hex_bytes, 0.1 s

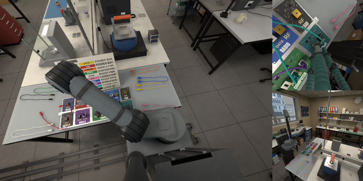R -120 770 271, 53 84 14, 82 -55 15, 27. Base. Camera 1706, 0 89 46, 100 0 0

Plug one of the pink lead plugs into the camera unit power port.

7FC7EB788800800800C98800800800
